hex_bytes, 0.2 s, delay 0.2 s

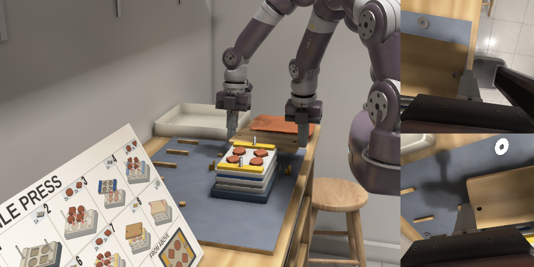R 88 469 1427, -6 99 -11, 93 1 -36, 0. L 287 471 1349, 8 98 18, 94 -1 -35, 0. Base. Camera 548, 0 31 95, 100 1 0

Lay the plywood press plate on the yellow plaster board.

7AF84271784E800A67FFF61B8126AC7877ECA65FFA800800800
